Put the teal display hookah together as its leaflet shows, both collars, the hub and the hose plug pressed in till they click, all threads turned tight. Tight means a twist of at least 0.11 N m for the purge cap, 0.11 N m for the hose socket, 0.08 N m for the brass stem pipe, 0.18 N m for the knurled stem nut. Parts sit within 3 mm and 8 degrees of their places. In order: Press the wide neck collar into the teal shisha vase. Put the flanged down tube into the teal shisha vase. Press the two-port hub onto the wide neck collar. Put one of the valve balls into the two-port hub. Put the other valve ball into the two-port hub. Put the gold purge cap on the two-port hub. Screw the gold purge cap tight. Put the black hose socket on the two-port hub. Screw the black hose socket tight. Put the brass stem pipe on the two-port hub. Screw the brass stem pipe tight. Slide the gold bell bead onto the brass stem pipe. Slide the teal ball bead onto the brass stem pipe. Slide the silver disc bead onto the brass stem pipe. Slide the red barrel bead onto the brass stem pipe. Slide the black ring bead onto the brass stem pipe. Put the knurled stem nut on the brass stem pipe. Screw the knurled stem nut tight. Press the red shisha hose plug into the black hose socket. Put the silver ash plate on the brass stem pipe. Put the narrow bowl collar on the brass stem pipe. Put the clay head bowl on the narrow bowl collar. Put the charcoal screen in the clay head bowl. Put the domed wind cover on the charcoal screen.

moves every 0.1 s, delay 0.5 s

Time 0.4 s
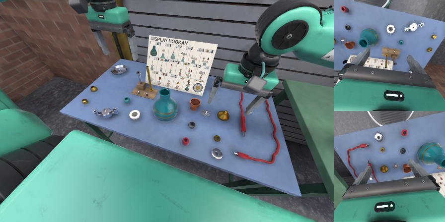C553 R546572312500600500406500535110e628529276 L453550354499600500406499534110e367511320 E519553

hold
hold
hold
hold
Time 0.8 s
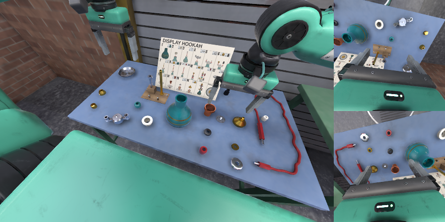C553 R546572311501600500406501535110e631529274 L453551354500600499406500534110e370511319 E519553

hold
hold
hold
hold
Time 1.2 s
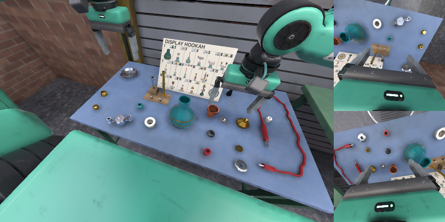C553 R546572311500600500406500535110e630529275 L453550354499600500406499534110e368510320 E519553

E490497
E467492
E440485
E426481
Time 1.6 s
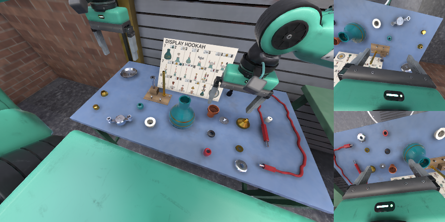C553 R546572311500600500406500535110e630529275 L453551354499600499406500534110e369511319 E519553

E433483
hold
hold
hold
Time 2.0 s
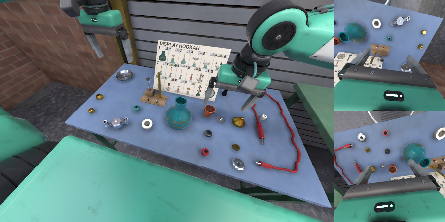C551 R537572316500600500403500525110e625529289 L440551348499600499403500524110e360511305 E513551

hold
hold
hold
hold
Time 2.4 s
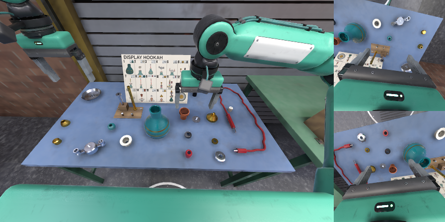C548 R518573323500600500400500502110e609530316 L416552333500600499400500502110e348512273 E500548

hold
L501500501501500500500
L501500505503501500500
L501501509506501499500
L502501514508502499500
L502501519511503498500
L503501524514504498500
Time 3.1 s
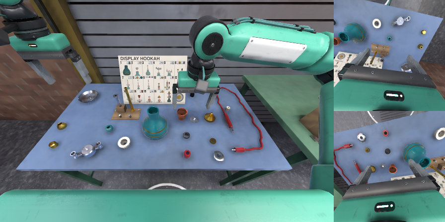C548 R517573323500600500400500502110e609530317 L415552333500600500400500501110e347512272 E500548

L503500528517504498500
L503497532519505499500
L503494535521507499500
L504490538524509499500
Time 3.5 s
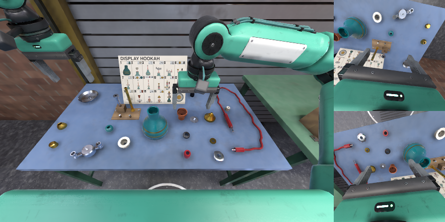C548 R517573323500600500400500502110e609530317 L416553339502599511400501504110e347514272 E500548

L504485540527510500500
L505479539529511502500
L507474537531513503500
L509469534532515504500
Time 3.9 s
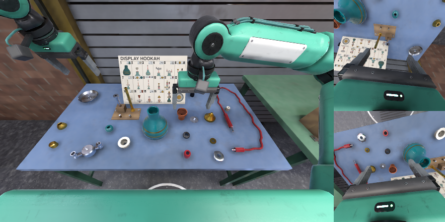C548 R517573323500600500400500502110e609530317 L417553352506593536401501513110e345517272 E500548

L510463530535516506500
L513458523536517508500
L516455514537519511500
L520455504538520514500
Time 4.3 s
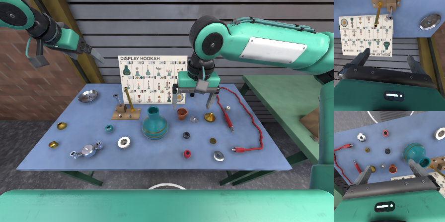C548 R517573323500600500400500502110e609530317 L419545369514572568404492528110e343522272 E500548

L522457494539520516500
L526460483539521518500
L528467473538521520500
L531475464538522523500
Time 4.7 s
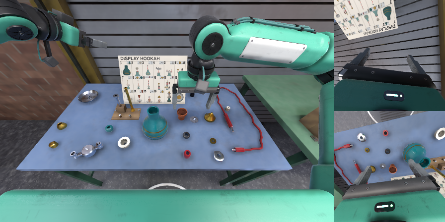C548 R517573323500600500400500502110e609530317 L425529380529533590416464540110e340529271 E500548

L534484456539523526500
L535493451538524527500
L536503448536525528500e498506498
L534513447533525530500e499505501
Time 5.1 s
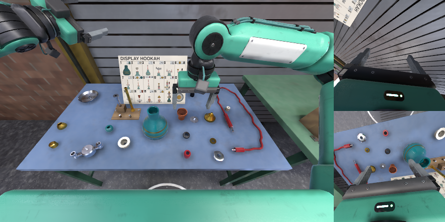C548 R517573323500600500400500502110e609530317 L435513375553494585442424531110e338535268 E500548

L528525450530524531500
L520534453528524532500
L511542457526524533500
L502548463524523533500
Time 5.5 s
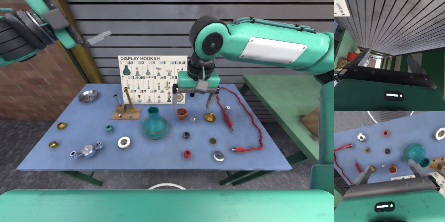C548 R517573323500600500400500502110e609530317 L449510355583481553481402494110e336539266 E500548

L493551470521521533500e501501505
L484551477519519533500
L475550483516518533500
L468547488514517533500
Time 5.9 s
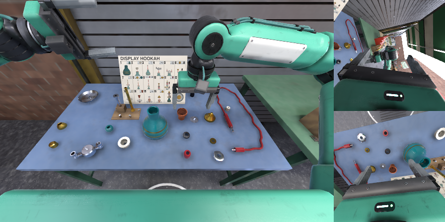C548 R517573323500600500400500502110e609530317 L457523336598509518516413454110e336539266 E500548

L464542493512514532500
L461535497510512531500
L459529499508511529500
L458523501506509528500e501501506
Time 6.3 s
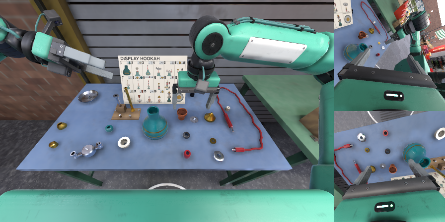C548 R517573323500600500400500502110e609530317 L451545326586551499533443425110e336540266 E500548

L459517501505507526500
L462512502504506524500
L465508502503505521500
L469505501502503518500
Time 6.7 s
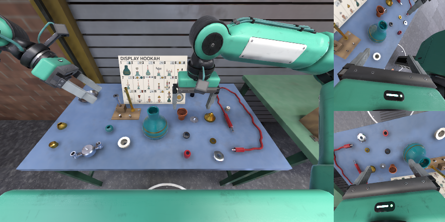C548 R517573323500600500400500502110e609530317 L434561324555583496536472411110e336539267 E500548

L473502500501502516500
L477500500501502514500
L482499500501501511500
L487499500500501508500
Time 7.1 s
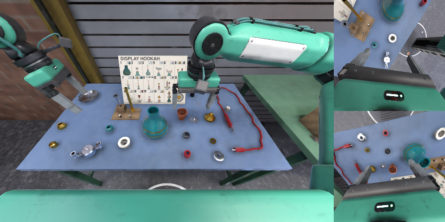C548 R517573323500600500400500502110e609530317 L417568326524597499534490407110e337539268 E500548

L492499499500500505500
hold
L500499499500500501500
hold
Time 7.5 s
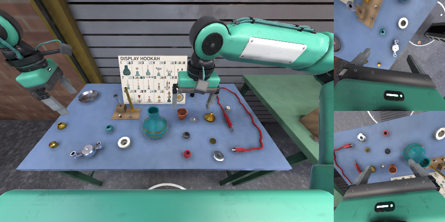C548 R517573323500600500400500502110e609530317 L407568326505600500533498406110e337538268 E500548

hold
hold
hold
hold
